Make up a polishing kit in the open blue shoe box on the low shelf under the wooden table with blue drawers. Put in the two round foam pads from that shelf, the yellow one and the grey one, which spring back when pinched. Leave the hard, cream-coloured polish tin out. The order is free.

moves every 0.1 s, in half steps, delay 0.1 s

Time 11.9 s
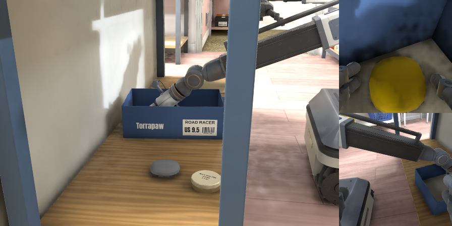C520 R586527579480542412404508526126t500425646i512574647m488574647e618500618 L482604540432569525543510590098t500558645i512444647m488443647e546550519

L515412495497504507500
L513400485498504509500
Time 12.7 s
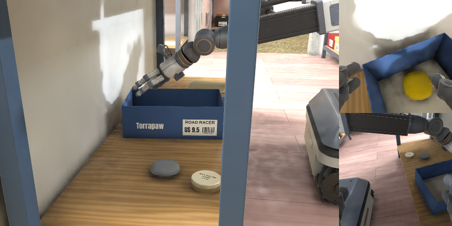C520 R586527579480542412404508526126t500425646i512574647m488574647e618500618 L484572521428565524543515589098t500558645i512444647m488443647e552525501

L493496391502490500500
L494506391502490500500
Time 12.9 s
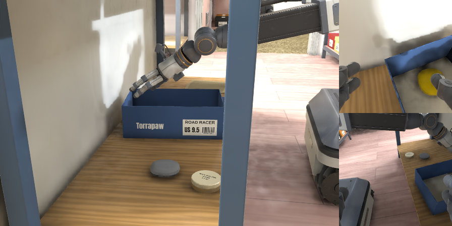C520 R586527579480542412404508526126t500425646i512574647m488574647e618500618 L483571512427565523540514590098t500558645i512444647m488443647e552525496

L499514392502488500500
L501520394502488498500
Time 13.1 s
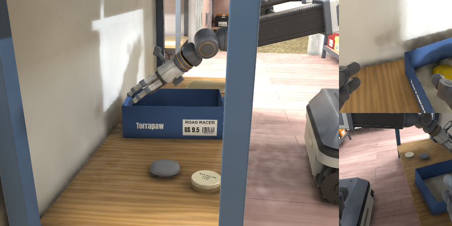C520 R586527579480542412404508526126t500425646i512574647m488574647e618500618 L482571501426565521537513592098t500558645i512444647m488443647e552525487

L505528395502490498500
L512538398502490498500
